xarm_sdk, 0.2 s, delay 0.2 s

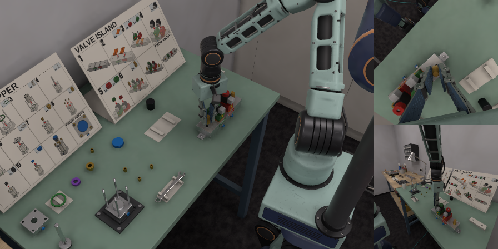R 386 -115 71, 0 0 -100, 58 81 0, 17. Base. Camera 8 765 1115, 31 -59 -75, -89 -46 0
arm.set_servo_cartesian([386.2, -115.2, 70.7, 179.9, 0.1, 144.2])
arm.set_gripper_position(106)
base.move(0.0, 0.0, 0.0)

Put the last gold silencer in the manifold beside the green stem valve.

arm.set_servo_cartesian([386.2, -115.2, 68.7, 179.9, 0.1, 144.1])
arm.set_gripper_position(65)
base.move(-0.1, 0.0, 0.0)
